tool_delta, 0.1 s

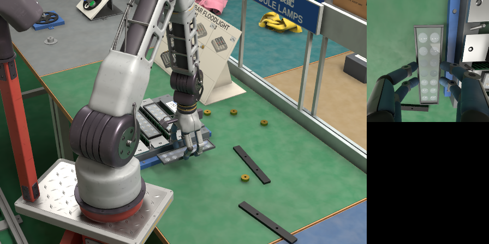R 12 1066 1422, 0 100 0, -49 1 87, 44, tips 19 -27 146, 18 33 146, -18 32 146, -18 -28 146. Base. Camera 1128, 0 56 83, 100 0 0

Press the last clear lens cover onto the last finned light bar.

R514523468500500517485t500520493i500469490m500469490r500528490 B500500500
